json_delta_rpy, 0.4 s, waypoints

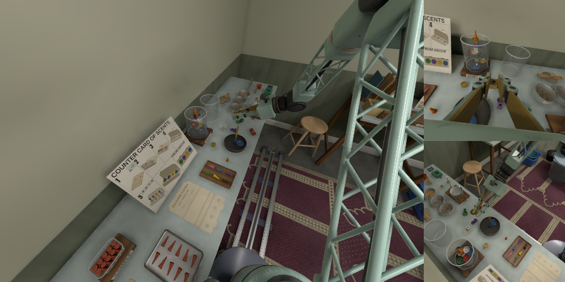R 774 416 204, 2 83 -56, 100 -2 1, 22. Base. Camera 50 244 781, 59 28 -76, 43 -90 0

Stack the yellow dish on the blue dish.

{"arm": {"position": {"x": -62.9, "y": -43.3, "z": 23.9}, "rotation": {"roll": 0.0, "pitch": 0.6, "yaw": 2.3}, "grip": 0.07}, "base": {"forward": 0.1, "left": 0.0, "turn_left": 0.0}}
